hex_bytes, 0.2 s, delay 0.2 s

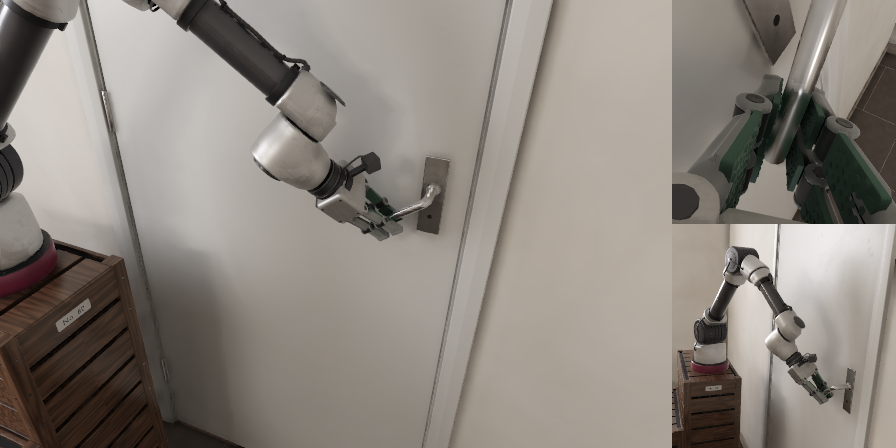R 100 458 751, 69 67 26, -4 40 -91, 15. Camera 1417, 1 52 85, 100 -3 0

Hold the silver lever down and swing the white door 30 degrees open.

7E19007017AC7A48C2FFF
